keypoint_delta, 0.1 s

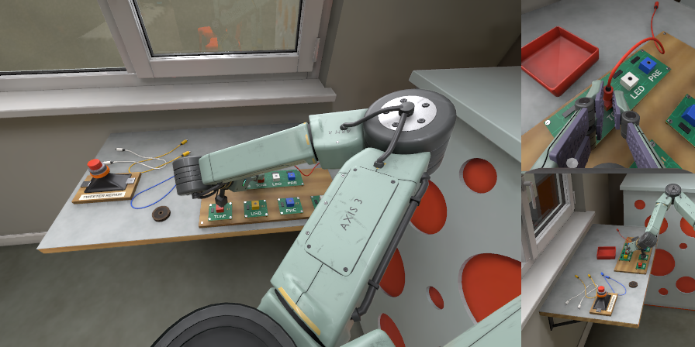R -12 468 450, 51 61 61, 79 -4 -62, 10. Camera 529, 0 72 70, 100 0 0

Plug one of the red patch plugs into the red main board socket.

R501508501506501494490502506
